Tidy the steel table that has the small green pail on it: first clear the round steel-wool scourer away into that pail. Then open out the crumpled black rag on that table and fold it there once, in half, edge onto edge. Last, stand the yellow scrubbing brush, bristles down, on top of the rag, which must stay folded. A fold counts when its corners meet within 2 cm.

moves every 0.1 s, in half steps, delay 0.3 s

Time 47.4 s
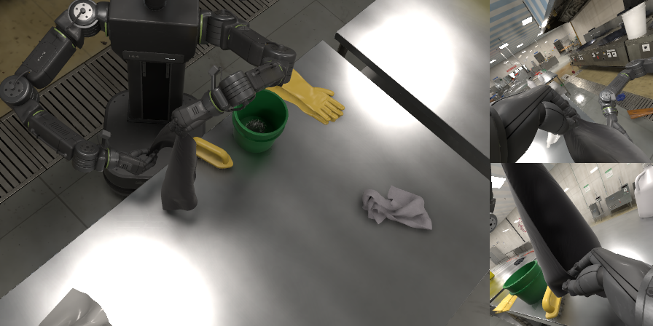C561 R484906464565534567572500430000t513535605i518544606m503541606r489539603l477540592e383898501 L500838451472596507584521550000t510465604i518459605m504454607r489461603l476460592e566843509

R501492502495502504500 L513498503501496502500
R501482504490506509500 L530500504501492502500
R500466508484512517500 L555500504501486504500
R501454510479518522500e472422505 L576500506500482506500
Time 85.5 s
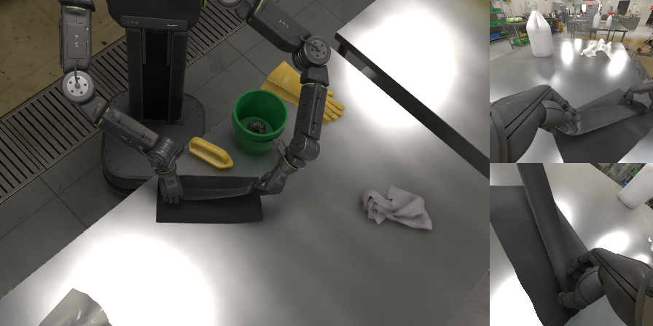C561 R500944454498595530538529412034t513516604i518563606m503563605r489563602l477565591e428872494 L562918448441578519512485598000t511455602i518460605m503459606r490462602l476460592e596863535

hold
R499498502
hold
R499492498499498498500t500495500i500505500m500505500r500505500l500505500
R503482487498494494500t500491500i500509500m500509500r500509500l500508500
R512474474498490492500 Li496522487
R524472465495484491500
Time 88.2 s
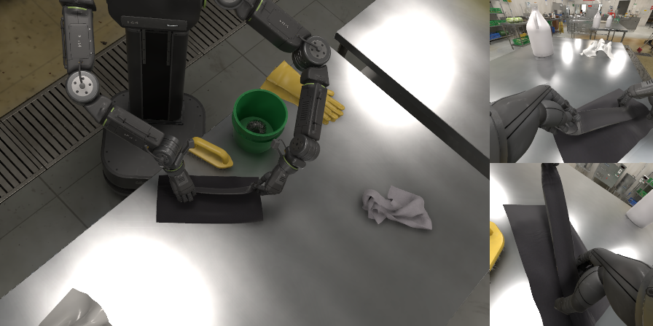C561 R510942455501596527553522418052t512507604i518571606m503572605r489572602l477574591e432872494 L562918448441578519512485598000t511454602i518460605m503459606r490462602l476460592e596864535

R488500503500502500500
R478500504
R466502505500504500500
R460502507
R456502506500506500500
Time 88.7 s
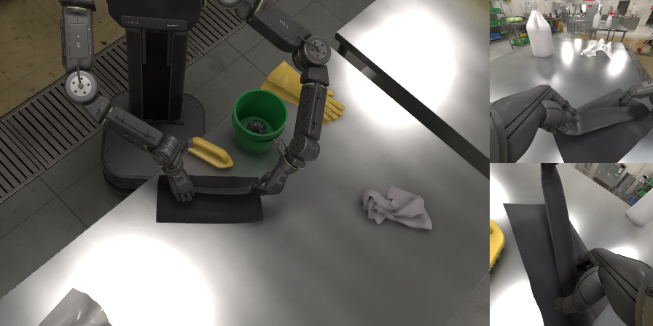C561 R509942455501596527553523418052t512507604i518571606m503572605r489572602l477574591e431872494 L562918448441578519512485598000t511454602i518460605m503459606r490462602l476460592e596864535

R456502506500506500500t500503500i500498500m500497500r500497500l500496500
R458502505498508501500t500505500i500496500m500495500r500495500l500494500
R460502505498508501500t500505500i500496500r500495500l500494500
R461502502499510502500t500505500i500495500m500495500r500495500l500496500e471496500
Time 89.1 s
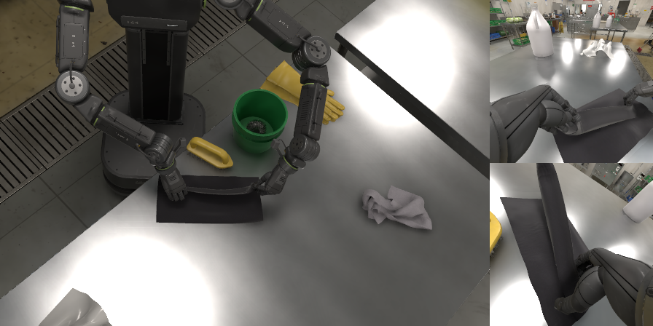C561 R503943456502596527551523417052t512507604i518571606m503571605r489572602l477574591e425872494 L562918448441578519512485598000t511454602i518460605m503459606r490462602l476460592e596864535

R461502500501512502500t500501500i500498500m500499500r500496500l500497500e473494499
R465500501501512502500t501510499i500495500m500497500r500495500l500496500
R469500500501510502500t500501500i500498500r500499500l500499500
R478500502498508501500t500507499i500495499m500497500r500496500l500497500
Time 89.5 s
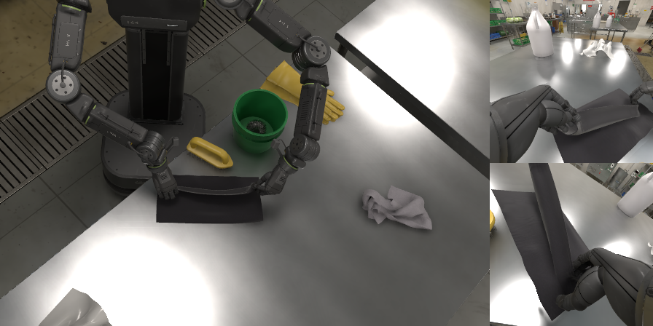C561 R496943456502596526547522414041t513513604i518566606m503566605r489566602l477567591e419873495 L562918448441578519512485598000t511454602i518460605m503459606r490462602l476460592e596864535

Rt499498500i500499500m500499500r500501500l500502500
R495498504500502500500
Ri500502500l500502500
Ri500501500
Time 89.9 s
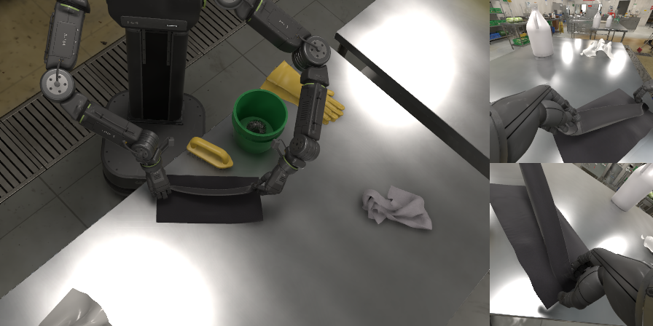C561 R492944456503597526542522412033t513518604i517562605m503563605r489562602l477564591e415872495 L562918448441578519512485598000t511454602i518460605m503459606r490462602l476460592e596864535

hold
hold
hold
hold
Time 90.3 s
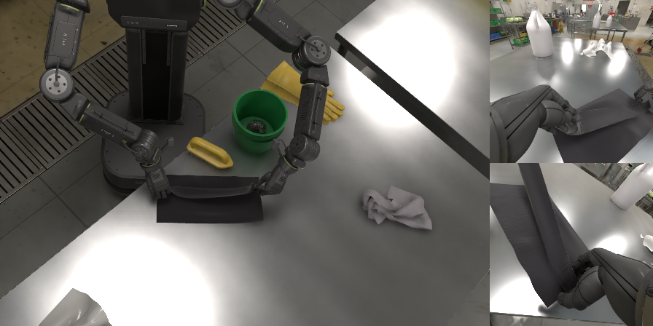C561 R492943456503596526541523412036t512515604i518564605m503563605r489564602l477566592e415872495 L562918448441578519512485598000t511454602i518460605m503459606r490462602l476460592e596864535

R498498501498502501500t500504500i500495500m500496500r500495500l500495500
R500498500498506499500l500494500
R502498499496508499500t500504500i500495500m500495500r500495500l500494500
R502496499496510499500t500504500i500495500m500495500r500495500l500495500
R502496499496510499500i500495500m500495500r500495500l500495500
R502496499496510499500t500503500i500495500m500495500r500495500l500495500
R502496499496510499500t500503500i500494500m500495500r500495500l500495500
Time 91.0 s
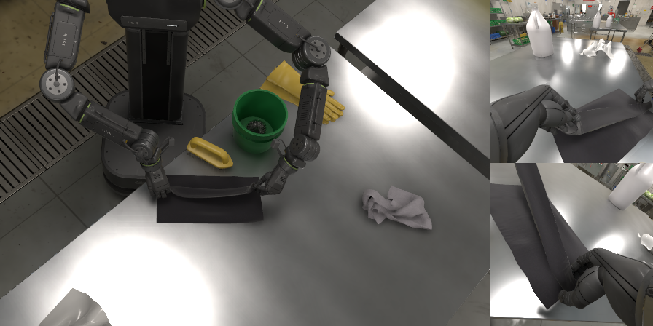C561 R492943456504597525539521410027t512519604i517559605m503558605r489558602l477559592e415872495 L562918448441578519512485598000t511454602i518461605m503459606r490462602l476460592e596864535

R502496499496508499500t500504500i500495500m500495500r500495500l500495500
R502496499496508501500t500504500i500494500m500495500r500495500l500495500
R502498499496508501500t500504500i500494500m500495500r500495500l501495500
R500498500t500504500i500494500m500495500r500495500l501495500
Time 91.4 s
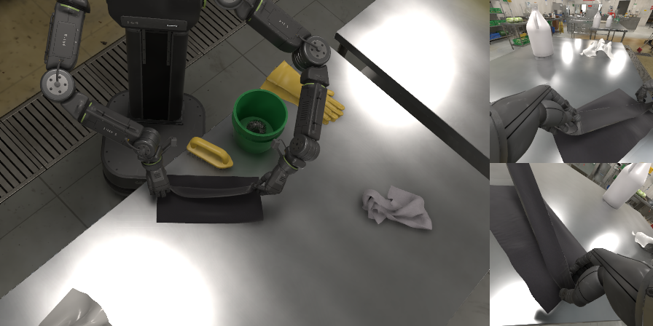C561 R493943455506597522533519408017t513523604i517552606m503552605r489552602l476553592e415873495 L562918448441578519512485598000t511453602i518461605m503459605r490462602l476460592e596864535

Rt500504500i500494499m500495500r500495500l500495500
Rt500504500i500494499m500495500r500495500l500495500
Rt500504500i500495499m500495500r500494500l500495500
Rt500505500i500496499m500495500r500494500l500495500
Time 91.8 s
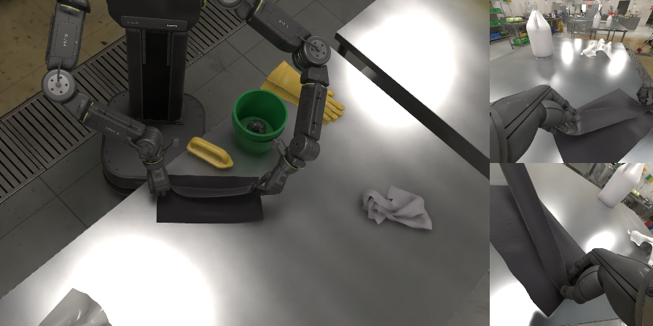C561 R493943455506598520530518406006t513528604i518545606m503546605r489546602l477547592e416873495 L562918448441578519512485598000t511453602i518461605m503459605r490462602l476460592e596864535

Rt500506500i500496499m500495500
Rt500507500
Rt501511497i499493498m500496498
Rt503528488i498485493m501491495
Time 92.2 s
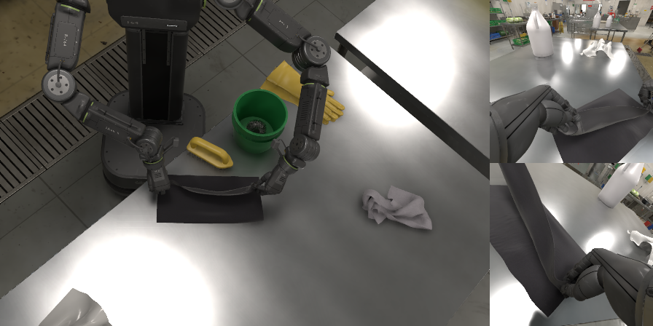C561 R493943455506598520530517406000t513530605i518542606m503541606r489539603l476541592e416873495 L562918448441578519512485598000t511453602i518461605m503459605r490462602l476460592e596864535

Rt506540476i496478487m502487492
Rt506542473i496475486m502486492
hold
hold
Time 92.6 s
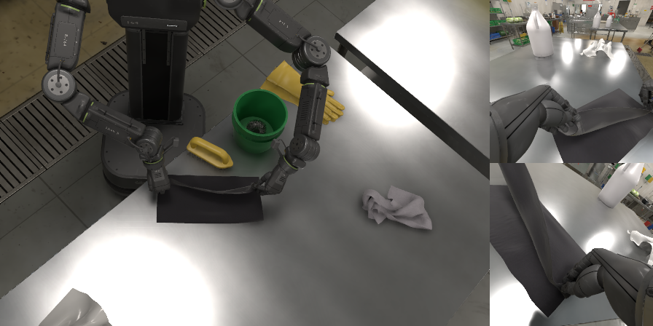C561 R493943455506598520530517406000t512532605i518542605m503540606r489538602l476540592e416873495 L562918448441578519512485598000t511453602i518461605m503459605r490462602l476460592e596864535

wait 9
R499492502495502497500 L500504508498502501500
R497482503488500495500 L504512514496506501500
R497470503481500493500 L508526523492514500500
R495462505475498490500 L510534530489520499500
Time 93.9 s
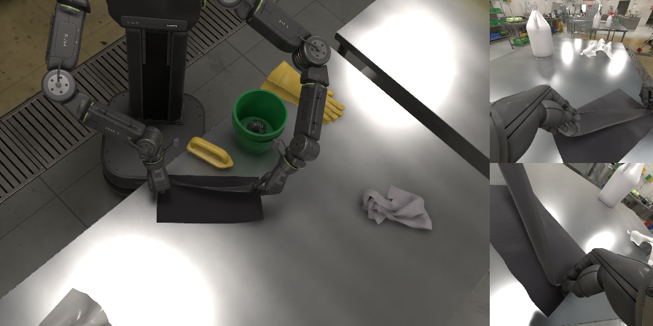C561 R493943455506598520530517406000t513534605i519542605m503538606r489538602l476540592e416873495 L562918448441578519512485598000t511453602i518461605m503459605r490462602l476460592e596864536

R496462507473498491500 L512542536489524499500
R494466510473498491500 L515546539489526499500
R495476514475498490500e475504509 L515546541490528501500
R495482514477498492500 L515544539492530500500
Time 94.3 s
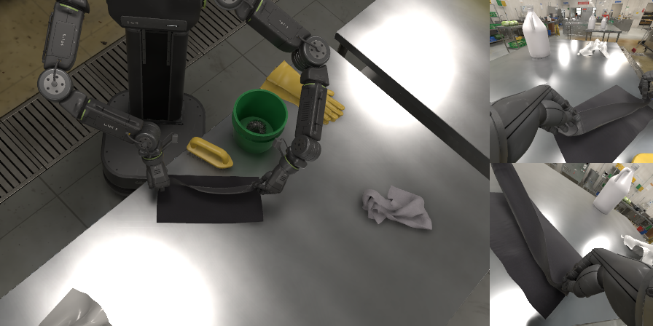C561 R493939454509599512530508405000t513534605i519541605m503538606r489538602l476540592e412873496 L563922451442579520518489598000t511453602i518461605m503459605r490462602l476460592e596865537

R495488514481498493500 L513538534492526500500
R497492511486498494500 L509530526494520500500
R498496509491498496500 L505518519496512499500
hold
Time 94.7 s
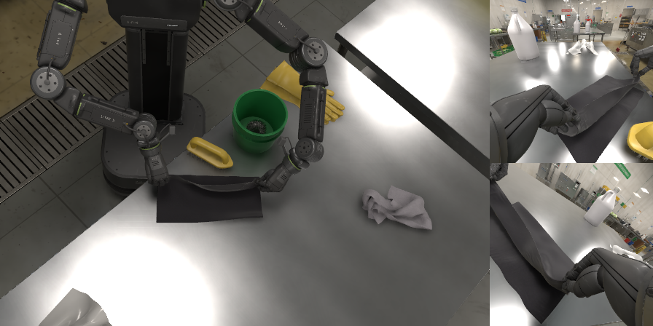C561 R493934456514599496531491405000t513534605i519541605m503538606r489538602l476540592e407874498 L566930458445580525535495594000t511453602i518461605m503459605r490462602l476460592e595870538

hold
hold
hold
R496492495498504499500 L499492496496506499500
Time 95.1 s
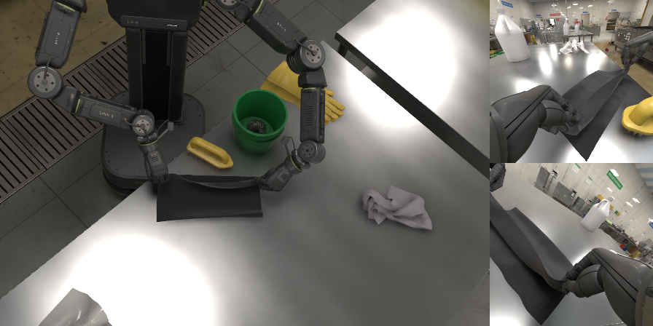C561 R493934457516598491532486406000t513534605i519541605m503538606r489538602l476540592e406875499 L567933461447581526541497591000t511453602i518461604m503459605r490462602l476460592e594871538

R496484486496508499500 L499484490489510499500
R497472474493514498500 L499474480479518498500
R498464463491518496500 L500464471472522495500
R498458455489520497500 L501458465465526495500
R499458451487522497500 L502456460462528496500
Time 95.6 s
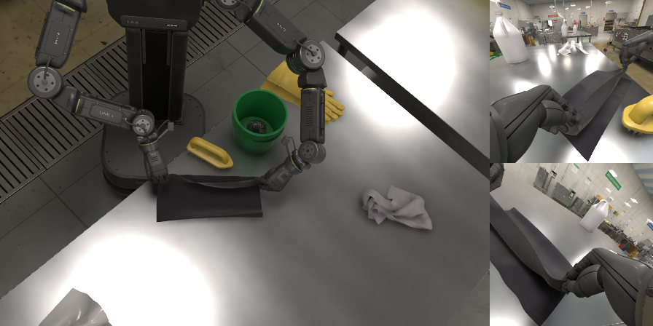C561 R493933456516598490531485406000t513534605i519541605m503538606r489538602l476540592e406875499 L568933460448581526544499590000t511453602i518461604m503459605r490462602l476460592e594871537

R498462449485522498500 L502460456460530496500
R498466449485522500500e528490488 L504462453458528497500
R499472451485520500500 L503466451458528499500
R500474452488518501500 L504470453460526498500
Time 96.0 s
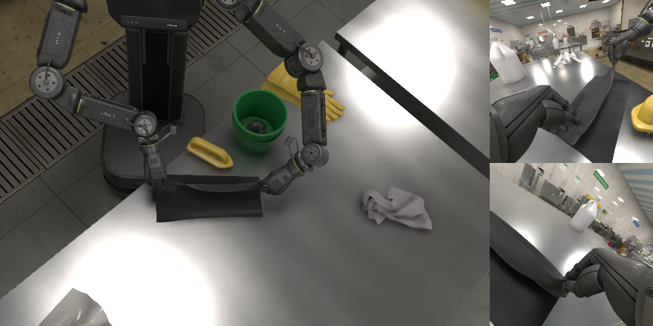C561 R493927449516597483521480404000t513534605i519541605m503538606r489538602l476540592e408874498 L568927454453586518555513582000t511453602i518461604m503459605r490462602l476460592e592871534

R500480461490514501500 L502476462466522499500t507469478
R498484471492512500500 L500482471475516499500
R498490484 L500488484
L498492494492504500500
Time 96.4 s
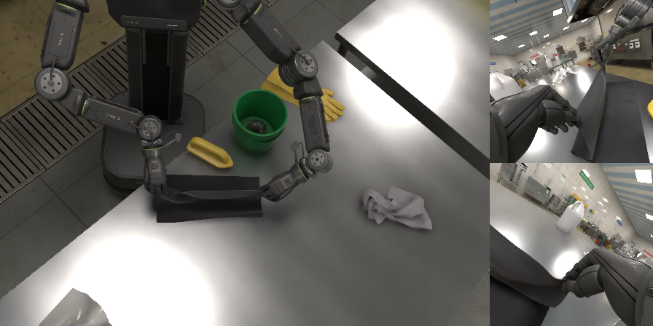C561 R493922440514596474510472404000t513534605i519541605m503538606r489538602l476540592e412873496 L569922446455589505568530567000t511453602i518461604m503459605r490462602l476460592e587872526

Lt508476482m501506497
hold
hold
Lt502515506i500496502m500493503r500496500l500498500
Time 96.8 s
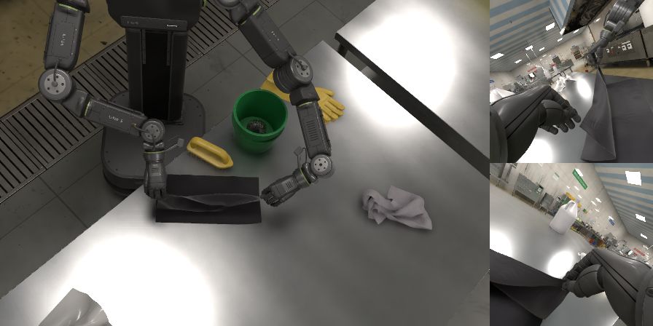C561 R493920436512595470505469405000t513534605i519541605m503538606r489538602l476540592e415873495 L570920441456590498572537558000t511447599i518462604m504465602r490462602l476460592e583872521

Lt502516506l501496500
Lt502515505i499498501
hold
Lt501512505i500501499m499492504l500499500
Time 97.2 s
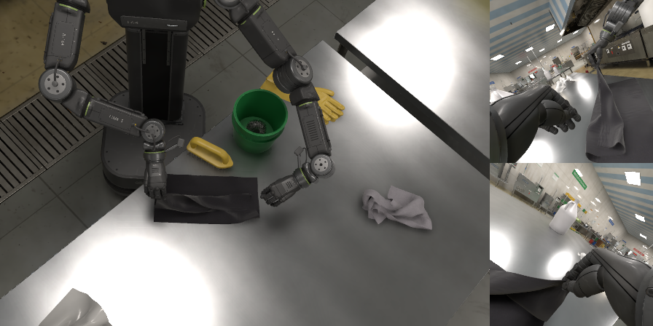C561 R493920436512595470505469405000t513534605i519541605m503538606r489538602l476540592e415873495 L570920441455590498572537558000t511449600i519458605m504466602r490461602l477459591e583872521

Lt501506503i500503497m499493503
Lt501505503i500503497
Lt500513503i500498498m498491503
Lt500513504
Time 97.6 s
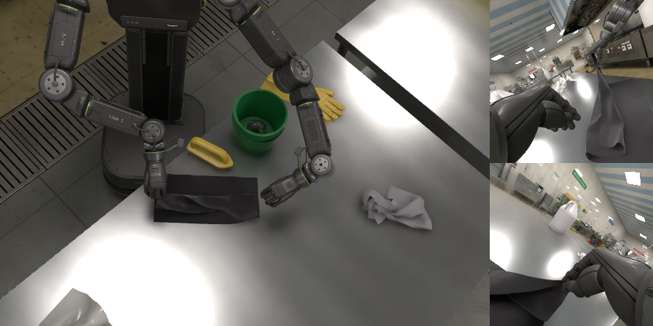C561 R493920436512595470505469405000t513534605i519541605m503538606r489538602l476540592e415873495 L570920441455590498572537558000t511452601i519459605m504466601r490458602l477456591e583872521

Li501498500
Lt499509504i502500500m498494502
R498498507 L490498501503498497500t499514505i502496502m498490504r499495501l499496501
R495498514502500499500 L479502499506496492500t498525507i503485504m498479505r499484501l497488502e506496507
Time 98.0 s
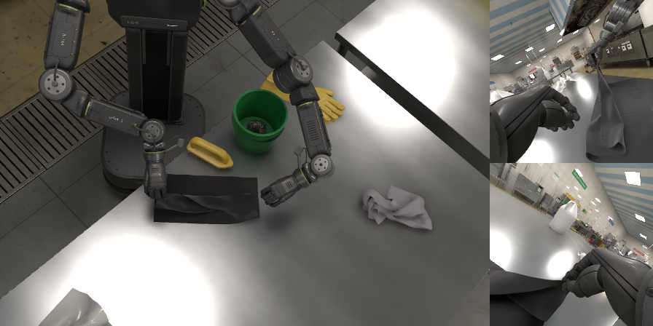C561 R493920436512595470505469405000t513534605i519541605m503538606r489538602l476540592e415873495 L570920441455590498572537558000t511451600i518460602m503464601r490458602l477456591e583872521

R494498522504500499500 L460506498511490487500t498534506i502471503m497469504r500472501l499475501e517494516
R493498527506500500500 L441508497515486479500t498536504i502472501m499475501r500475499l501477500
R494498531506500500500 L427510497518482476500t500521500i500481499m501483499r501485498
R494498531506500500500 L416512496522480473500t501513498i499491499m502491499l502492498
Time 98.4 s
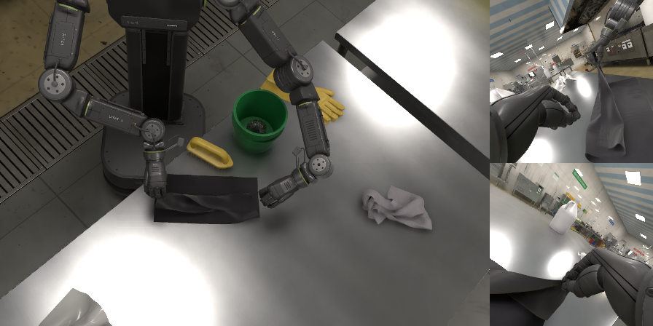C561 R493920436512595470505470405000t513534605i519541605m503538606r489538602l476540592e414873495 L568920441458591499572534560000t511462605i521453604m501451604r489449603l475449593e584872522

R494498531506500500500 L412514495523478471500i497496500m502495500
R493498529506498500500 L409514494523478469500r500499500
L409514492523478469500t501502499i498500501m500500501
R495500514 L409514492523478471500
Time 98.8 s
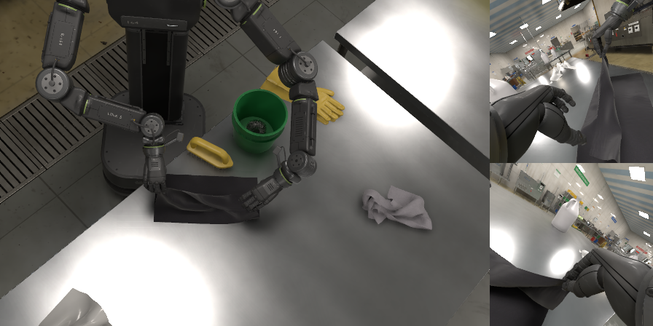C561 R492920441512596474505473404000t513534605i519542605m503538606r489538602l476540592e413873496 L557922440470595506569517570050t511491606i521428604m502428604r489429602l477428592e587870525

Re501494498 L413516493523478471500m500501500
L417516492523478471500i499501500
R499498502 L430512494520480476500t501499499m501501500
L443508495516484481500
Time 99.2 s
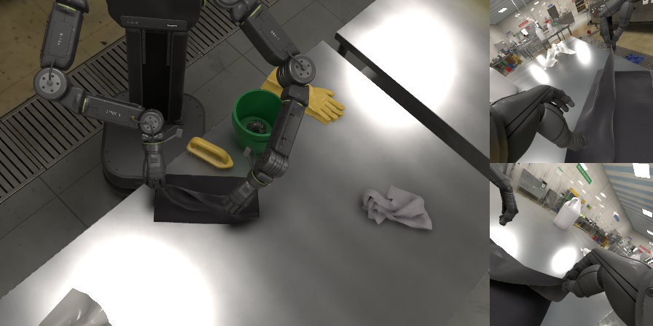C561 R491920444512596476506475403000t513534605i519542605m503538606r489538602l476540592e411874496 L542926439488598518560493580054t512494605i519428605m503427605r489428602l477426591e584868519

L462504498509490487500
hold
hold
hold
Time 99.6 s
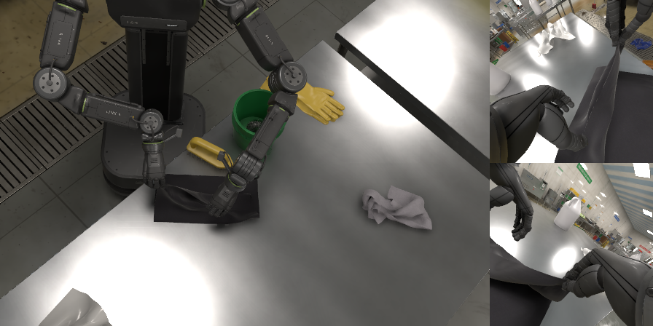C561 R491921444512596476506475403000t513534605i519542605m503538606r489538602l476540592e411873496 L533928438496596526551479583052t512493604i518428605m503428605r489428602l477426591e578867513

hold
L491498505504498505500
L484498509505494511500
L473500514510488520500
L465500518514484527500
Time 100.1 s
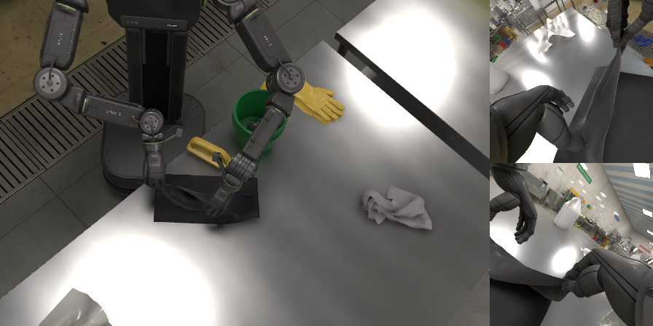C561 R491920444512596476506475403000t513534605i519542605m503538606r489538602l476540592e411873496 L531928438498596527550477584052t512493604i518428605m503428605r489428602l477426591e577867511

L460502519517480531500
L456502520517478533500
L461506525514482529500
L469508529511486524500e506514513
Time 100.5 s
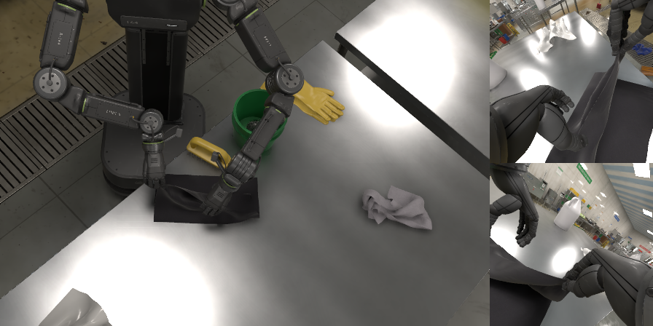C561 R491920444512596476506475403000t513534605i519542605m503538606r489538602l476540592e411873496 L528928440488594531548478585052t512493604i518428605m503428605r489428602l477426591e576868512

L479514537
L489518542504496507500
L498524544501500502500
L509524539499502498500
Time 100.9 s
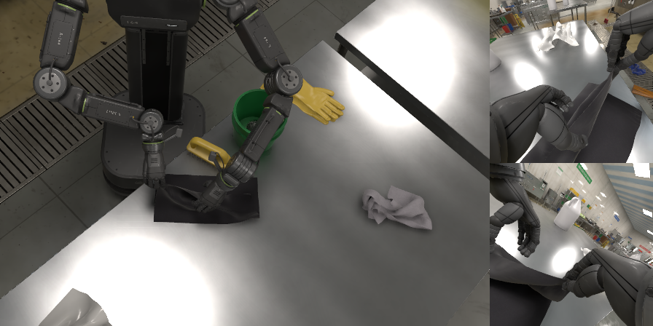C561 R491920444512596476506475403000t513534605i519542605m503538606r489538602l476540592e411873496 L521929443469588537542478588052t512493604i518428605m503428605r489428602l477426591e576872514

L522524527496504493500
L532522518495506491500
L541520512495506489500
L542518509494508487500
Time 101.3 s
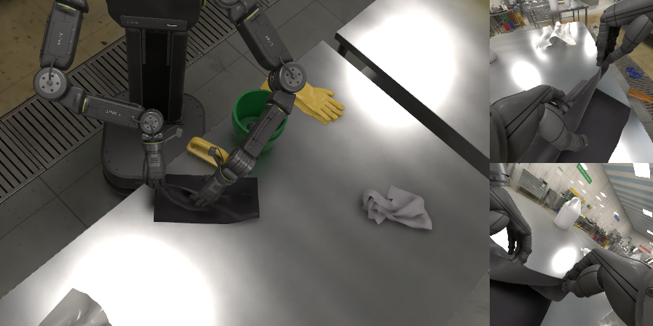C561 R491920444512596476506475403000t513534605i519542605m503538606r489538602l476540592e411873496 L520932450466586538542478588052t512493604i518428605m503428605r489428602l477426591e580873518

L546518508494508487500
L545516506494508487500
L545514506494508485500
L547512504492508486500
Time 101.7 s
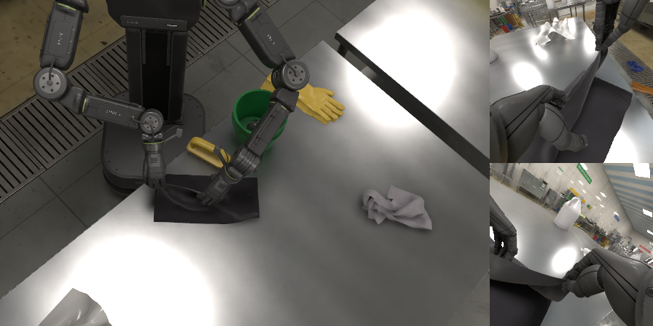C561 R491920444512596476506475403000t513534605i519542605m503538606r489538602l476540592e411873496 L526936452472589536543478587052t512493604i518428605m503428605r489428602l477426591e582873520

L547510504492508486500
L547508504492506486500
L547504504494506487500
L549502503494504487500
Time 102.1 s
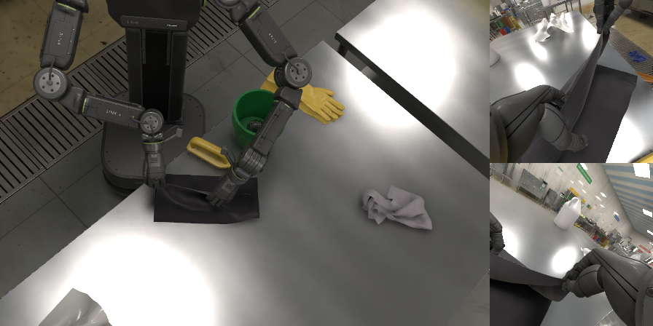C561 R491920444512596476506475403000t513534605i519542605m503538606r489538602l476540592e411873496 L535939452482592534546478586052t512493604i518428605m503428605r489428602l477426591e584872522

L549500503495504489500
L549500505495504489500
L545498504495504491500
L538498504496502493500
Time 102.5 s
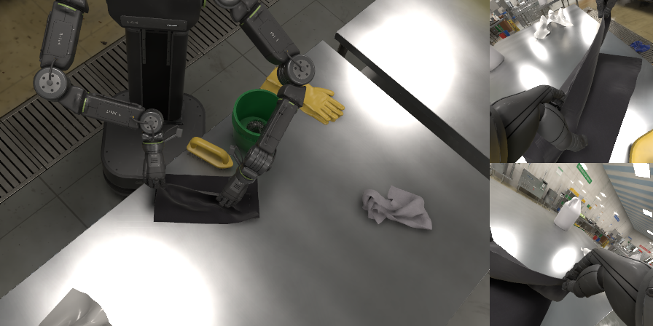C561 R491920444512596476506475403000t513534605i519542605m503538606r489538602l476540592e411873496 L543940452489594531547477585052t512493604i518428605m503428605r489428602l477426591e586871524

L524498504
hold
L503498503
hold
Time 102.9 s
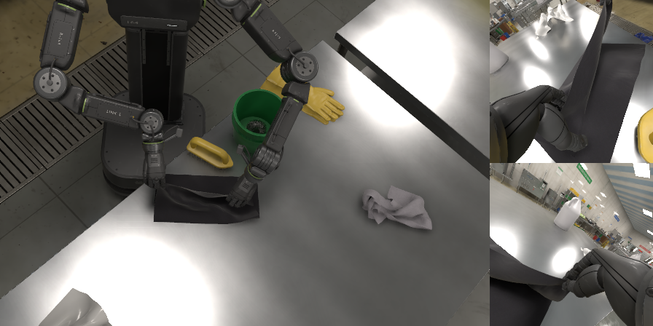C561 R491920444512596476506475403000t513534605i519542605m503538606r489538602l476540592e411873496 L550941453494596529547477585052t512493604i518428605m503428605r489428602l477426591e588869526

hold
hold
hold
hold
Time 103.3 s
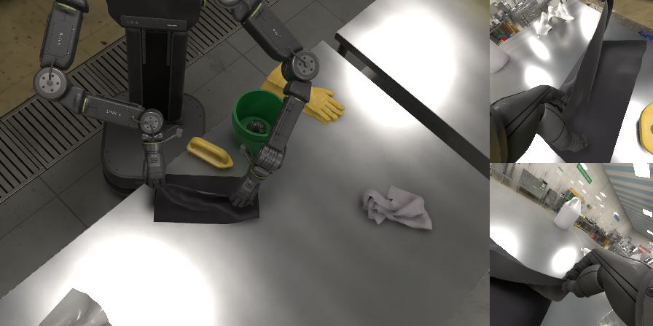C561 R491920444512596476506475403000t513534605i519542605m503538606r489538602l476540592e411873496 L552941453495596528547477585052t512493604i518428605m503428605r489428602l477426591e589869527

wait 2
L507498502499498498500t500494500i500505500m500504500r500505500l500505500
L515498502499496498500i500506500m500505500l500506500
L523496502497494497500i500506500m500505500r500505500l500505500
L528496503497492497500t500499500i500501500m500500501r500505500l500504500
L530496504497490497500t501491499i499504500m500502500r500505500l500504500e510488506
L532498504499490496500t500499500i500501500m500502500r500501500l500501500
